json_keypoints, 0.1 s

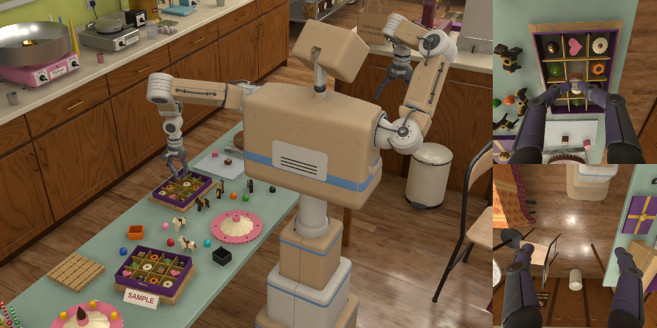R 384 -140 427, 0 0 -100, 0 100 0, 126, tips 0 -74 146, 0 74 147. L -19 589 99, 0 0 -100, -1 100 0, 8, tips 0 13 146, 0 -12 146. Base. Camera -1415 -617 1298, 71 45 -54, 52 -85 -3
{"right": {"points": [384.1, -139.5, 546.7, 383.9, -212.7, 426.8, 384.0, -66.6, 426.7], "thumb": [0.0, -74.4, 146.1], "index": [0.0, 73.6, 146.7]}, "left": {"points": [-19.1, 588.8, 218.6, -19.2, 602.7, 98.6, -19.1, 574.4, 98.6], "thumb": [0.0, 12.6, 145.8], "index": [0.0, -12.3, 146.3]}, "base": [0.0, 0.0, 0.000]}

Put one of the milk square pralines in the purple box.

{"right": {"points": [385.1, -138.8, 546.1, 385.0, -211.9, 426.2, 385.0, -65.8, 426.1]}, "left": {"points": [-22.2, 589.9, 202.6, -22.6, 599.9, 82.6, -22.5, 579.9, 82.6], "thumb": [0.0, 8.3, 144.1], "index": [0.0, -4.1, 143.3]}, "base": [0.1, 0.0, 0.000]}
